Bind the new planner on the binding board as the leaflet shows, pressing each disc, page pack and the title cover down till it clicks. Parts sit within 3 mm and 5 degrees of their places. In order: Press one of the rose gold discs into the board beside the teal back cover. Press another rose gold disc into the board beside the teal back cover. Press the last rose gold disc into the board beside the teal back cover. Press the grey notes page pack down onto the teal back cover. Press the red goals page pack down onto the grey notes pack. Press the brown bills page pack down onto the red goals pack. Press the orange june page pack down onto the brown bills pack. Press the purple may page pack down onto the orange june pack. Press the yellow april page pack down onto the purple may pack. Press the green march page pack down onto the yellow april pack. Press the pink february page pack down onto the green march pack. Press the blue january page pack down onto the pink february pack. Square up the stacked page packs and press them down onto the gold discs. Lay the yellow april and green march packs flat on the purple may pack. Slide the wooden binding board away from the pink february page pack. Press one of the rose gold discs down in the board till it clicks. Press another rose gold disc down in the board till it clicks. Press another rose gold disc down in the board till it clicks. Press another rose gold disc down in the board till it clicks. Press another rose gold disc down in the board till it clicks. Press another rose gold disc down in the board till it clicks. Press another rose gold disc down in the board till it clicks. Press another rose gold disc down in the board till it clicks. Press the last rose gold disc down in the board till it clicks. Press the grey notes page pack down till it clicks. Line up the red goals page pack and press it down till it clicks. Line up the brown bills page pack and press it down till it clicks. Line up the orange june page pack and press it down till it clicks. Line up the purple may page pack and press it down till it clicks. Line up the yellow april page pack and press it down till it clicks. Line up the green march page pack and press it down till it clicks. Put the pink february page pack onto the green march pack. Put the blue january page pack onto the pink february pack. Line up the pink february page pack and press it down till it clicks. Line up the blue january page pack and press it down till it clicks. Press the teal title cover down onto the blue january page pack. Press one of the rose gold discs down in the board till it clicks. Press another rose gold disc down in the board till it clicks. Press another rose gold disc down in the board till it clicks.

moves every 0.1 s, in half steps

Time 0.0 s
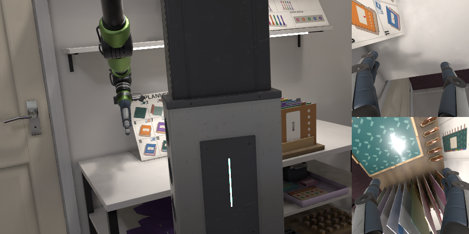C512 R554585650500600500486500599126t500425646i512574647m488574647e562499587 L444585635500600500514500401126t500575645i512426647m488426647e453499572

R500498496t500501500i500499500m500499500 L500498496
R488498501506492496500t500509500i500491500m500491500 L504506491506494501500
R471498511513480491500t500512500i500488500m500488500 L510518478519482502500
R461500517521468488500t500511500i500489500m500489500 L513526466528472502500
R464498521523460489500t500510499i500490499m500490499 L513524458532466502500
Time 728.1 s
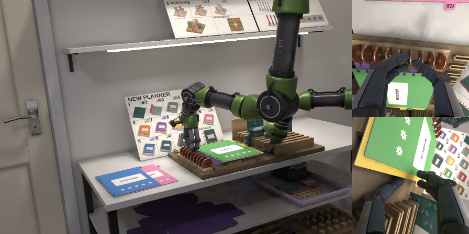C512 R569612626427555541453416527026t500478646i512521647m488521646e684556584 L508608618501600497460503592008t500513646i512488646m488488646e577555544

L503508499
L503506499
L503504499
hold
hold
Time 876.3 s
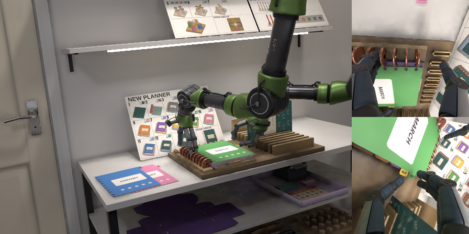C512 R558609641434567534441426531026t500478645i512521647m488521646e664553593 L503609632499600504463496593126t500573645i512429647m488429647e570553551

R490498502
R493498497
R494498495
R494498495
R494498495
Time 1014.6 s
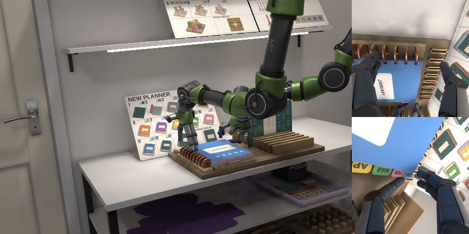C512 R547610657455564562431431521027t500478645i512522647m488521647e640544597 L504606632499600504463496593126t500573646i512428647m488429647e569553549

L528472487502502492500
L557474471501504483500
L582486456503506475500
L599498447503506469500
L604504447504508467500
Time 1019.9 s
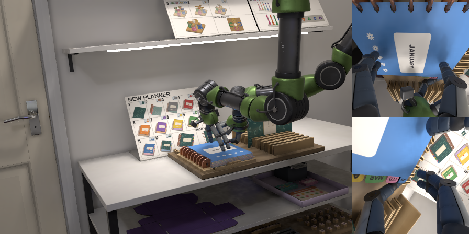C512 R544610656454564562431431520027t500477646i512522647m488521647e637543597 L535605622525597506469503595126t500572646i512429647m488429647e581556535

R501494498
R501494498t500502500
hold
R503494499
Rt500504499
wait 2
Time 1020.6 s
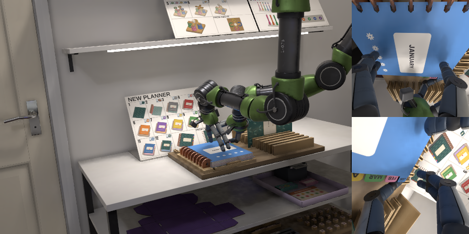C512 R544609656454564562431431520028t500476646i512522647m488521647e637543597 L535605622525597506469503595126t500572646i512429647m488429646e581556535

R503500499t500505499
R503502499
R504504500t500505498
R506504501t500505498
R513504500
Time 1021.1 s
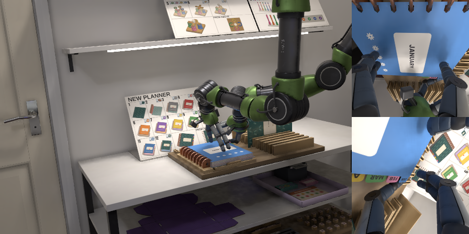C512 R544610657454564562431431520025t500479645i512522647m488521647e637543597 L535605622525597506469503595126t500572646i512429647m488429646e581556535

R519500498
R524494491
R523488484t500501500
R518488475t500499501
R511490472t500497501
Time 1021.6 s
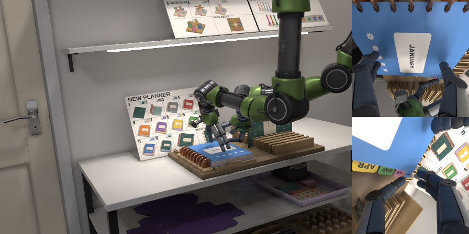C512 R548609654454564562431431520024t500481645i512522647m488521647e642545595 L535605622525597506469503595126t500572646i512429647m488429646e581556535

R503494475t500497501
R499496484
R495498491
Rt500499500
R497498497499500502500
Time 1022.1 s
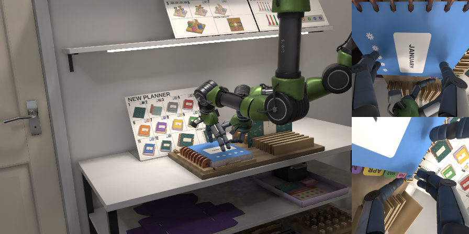C512 R548608651455564562430431520027t500477646i512522647m488521647e642546594 L535605622525597506469503595126t500572646i512429647m488429646e581556535

hold
Rt500501500
hold
Rt500502500
Rt500503499
hold
R500500496t500503499
R504500495
R512500492
R517500486
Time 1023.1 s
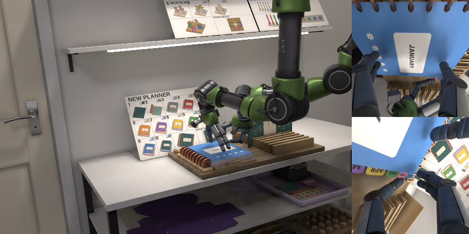C512 R549608651454564562431431521026t500478645i512522647m488521647e643546594 L535605622525597506469503595126t500572646i512429647m488429646e581556535

R519500478
R516502474
R509500476t500499501
R505502480
R500500487t500499500
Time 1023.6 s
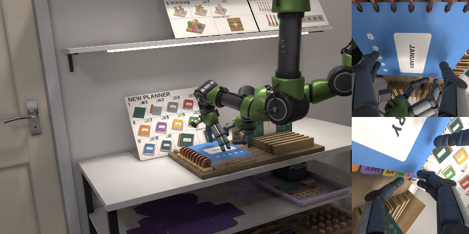C512 R551609646454564562431431521026t500478646i512522647m488521647e646548592 L535605622525597506469503595126t500572646i512429647m488429646e581556535

R497500492
R496498494
hold
hold
hold
R502496496t500502500 L488484492
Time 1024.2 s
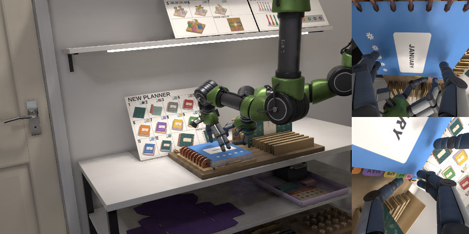C512 R550609645454564562431431521028t500476646i512522647m488521647e646548591 L535605622525597506469503595126t500572646i512429647m488429646e581556535

R507494494 L472470485
R515484487 L442454473
R524474476497500501500 L421450461
R537460453490502507500 L402454455
R550452430482506516500 L393468451499498502500
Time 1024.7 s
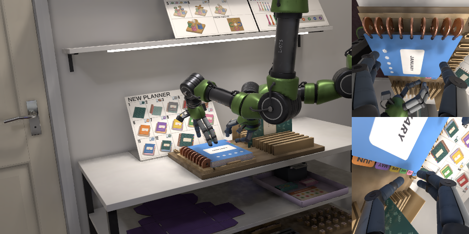C512 R554604640453565560432430523026t500478646i512522647m488521647e651550590 L520597616525597506468502595126t500573646i512429647m488429646e577555539

R560446409476508524500 L391484450500496504500
R566448396473512530500 L389498449499494506500
R569454389480520530500 L389506449500494509500
R570464387490528531500 L388508451500494509500
R564474395498532528500 L405506458501494507500
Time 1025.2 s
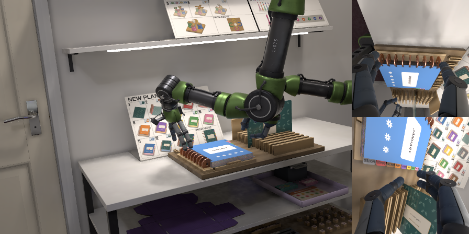C512 R568594618447562558452422541026t500478646i512522647m488521647e672555583 L496597605521597507465501594126t500573646i512429647m488429646e566554543

R554480411500528524500 L427504467499496506500
R536486442501518516500 L459502479
hold
hold
hold
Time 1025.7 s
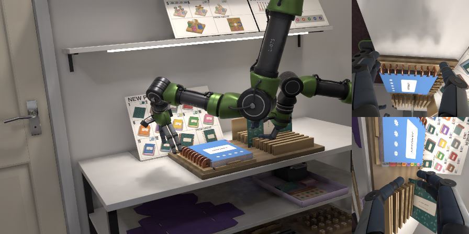C512 R573592608449557564464418545026t500478646i512522647m488521647e681556581 L488597602519598507463500593126t500573646i512429647m488429646e561553544

hold
R503500499
L503498499
R503502499
hold
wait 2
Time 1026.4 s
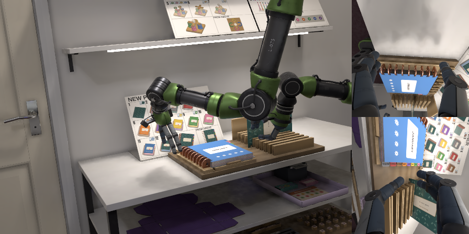C512 R573593608448557564464418545026t500478646i512522647m488521647e682556581 L488598602519598507463500593126t500573646i512429647m488429646e561553544

R500462500513494500500t500505500i500495500m500495500
R501428498529488500500i500494500
R504408495541482501500t500505500i500494500m500495500
R513416495545482499500t500505500i500494500m500494500
R521426497547482499500t500504499i500497499m500497499
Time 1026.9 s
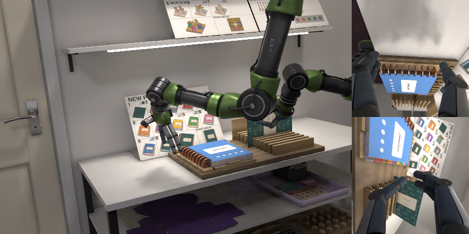C512 R574578608442543569460411521012t500485646i512514647m488515647e683556581 L488598602519598507463500593126t500573646i512429647m488429646e561553544

R527434499547482498500t500513495i500490496m500490496
R530440503547484498500t500505499i500496499m500496499
R532442506547484499500t500510496i500491497m500492497
R534444513547484499500t500498501i500501501m500502501
R536448519547484499500t500494503i500504502m500503502
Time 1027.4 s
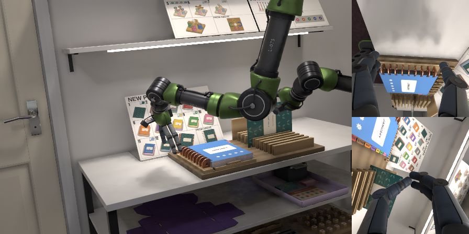C512 R580565610433519572458410485000t500493643i512507645m488508645e691555583 L488598602519598507463500593126t500573646i512429647m488429646e561553544

R535450525547484499500t500492503
R534452531547484499500
R535452538547484499500
R535452545547484498500m500501500
R535454549547482498500
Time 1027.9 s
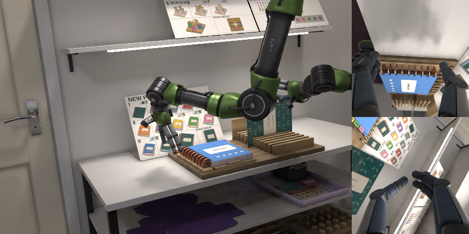C512 R586554617425496566461422451008t500487645i512512647m488512647e705553585 L488598602519598507463500593126t500573646i512429647m488429646e561553544

R534456555546482497500
R534458560545482494500
R537460563545482492500
R540462567545482492500
R542464572545482492500
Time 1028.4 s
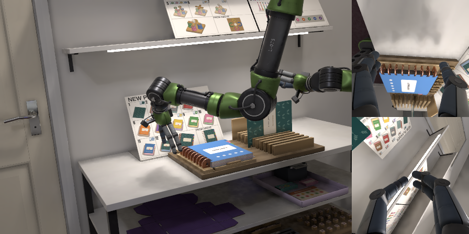C512 R593545631416481551466446423008t500487645i512512647m488512646e719548577 L488598602519598507463500593126t500573646i512429647m488429646e561553544

R544466573544482491500
R545470576544480491500
R550472574544480491500
R552476574544478491500
R555484572540476490500
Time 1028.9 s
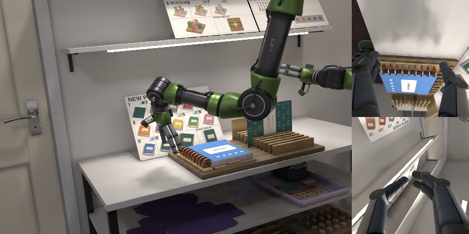C512 R603539646408474530476476406008t500487645i512512647m488512646e714546554 L488597602519598507463500593126t500573646i512429647m488429646e561553544

R556492570538474489500
R559504567535472485500
R565516565534470483500
R568536562530468478500
R572552559523466473500
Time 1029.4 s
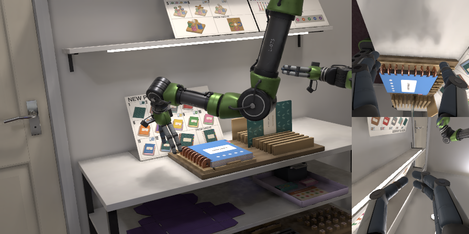C512 R615543660402482503496502400008t500487645i512512647m488512646e689552554 L488598602519598507463500593126t500573646i512429647m488429646e561553544

R573564558517464473500
R573574556510462469500
R572584553506462468500
R567592551502462466500
R553604547500462467500
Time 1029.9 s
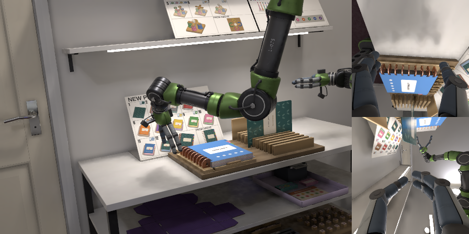C512 R630561671403505476524506403008t500487645i512512647m488512646e682556579 L488598602519598507463500593126t500573646i512429647m488429646e561553544

R538612542497462468500
R515624529499464473500
R499622517499470478500
R491588505502480486500
R494546499
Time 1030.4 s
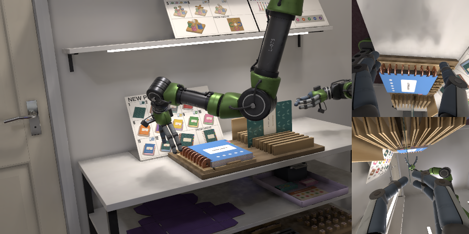C512 R633584676413519455546499411008t500487645i512512647m488512646e684554601 L488598602519598507463500593126t500573646i512429647m488429646e561553544

hold
R499500497501500498500
R501498498
hold
hold
R500498500
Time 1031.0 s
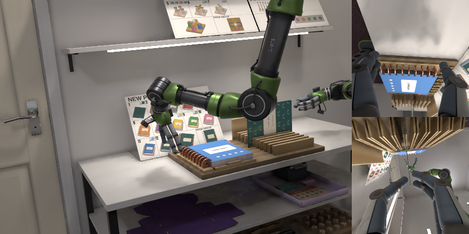C512 R633585676413520455546499411008t500487645i512512647m488512646e684554602 L488597602519598507463500593126t500573646i512429647m488429646e561553544

R500498500
hold
hold
R477498487
R455498477
R445498472
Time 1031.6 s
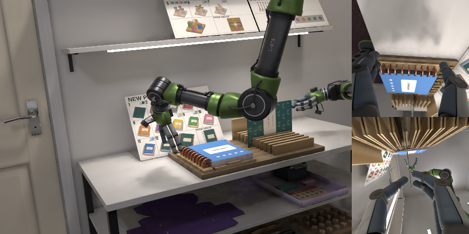C512 R628585674413521455546499411008t500487645i512512647m488512646e683554600 L488597602519598507463500593126t500573646i512429647m488429646e561553544

R455498477
R472498485
R485500493500500500500
R495500497
hold
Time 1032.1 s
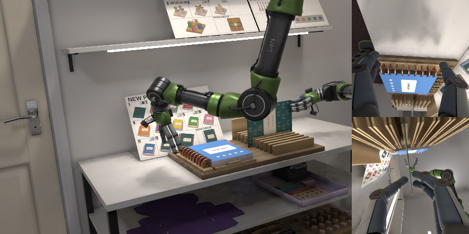C512 R623585672413521455546499411008t500487645i512512647m488512646e682554597 L488598602519598507463500593126t500573646i512429647m488429646e561553544

R501498498
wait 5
R502498496
hold
hold
hold
Rt500504500i500495500m500496500
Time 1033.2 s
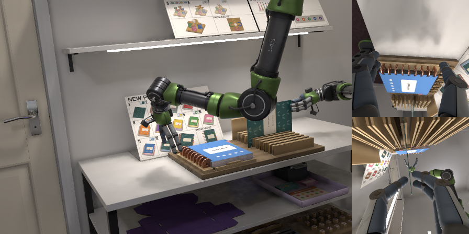C512 R623585672413521455546499411008t500487645i512512647m488512646e682554597 L488597602519598507463500593126t500573646i512429647m488429646e561553544

Rm500495500
Rt500504500i500494500m500495500
Rt500505500i500495500m500495500
Rm500496500
Rt500510495i500491495m500492496
